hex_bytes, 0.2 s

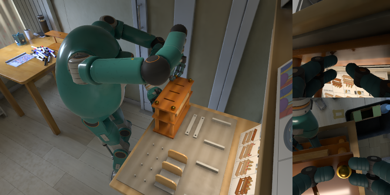R 121 564 786, 0 100 2, 59 -1 81, 17, tips 0 -17 129, 12 17 130, -12 17 131. L 66 710 680, 44 61 -66, 83 0 56, 12, tips 0 15 145, 12 -14 147, -12 -14 147. Base. Camera 753, -3 66 75, 100 5 0

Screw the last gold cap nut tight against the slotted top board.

7F580380C7FF7FE866EA98008108008007E08008007ED801800800800800800800E27800800800800800800800800800800800800
